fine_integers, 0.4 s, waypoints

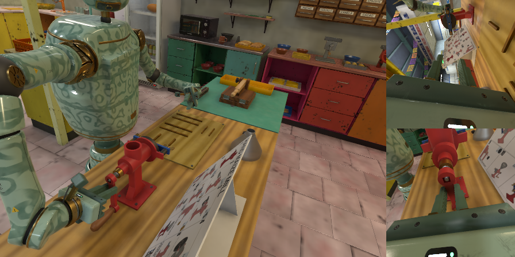R 261 -437 120, 24 90 -35, 97 -26 1, 17. L 368 158 152, 1 -100 0, 39 0 -92, 34. Base. Camera 531 -853 622, -10 85 -51, 98 18 10
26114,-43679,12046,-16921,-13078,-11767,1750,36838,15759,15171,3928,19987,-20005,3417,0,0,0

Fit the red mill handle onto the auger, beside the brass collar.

26356,-42645,12091,-16769,-12953,-11829,0,36802,15815,15128,3968,19992,-19945,3417,33,53,8
